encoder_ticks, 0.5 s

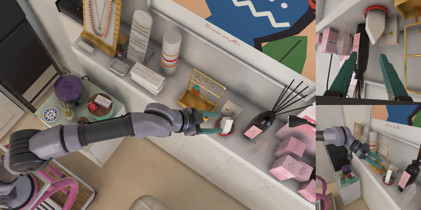R joints 38 30 -8 56 -8 44 -10, 836 -664 149, 59 -59 -55, 71 71 0, 45. Camera 468 -650 1088, 31 18 -94, 57 -82 3
2480,2390,1961,2681,1954,2546,1931,45

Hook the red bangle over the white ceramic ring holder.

2470,2370,1955,2690,1945,2561,1933,80
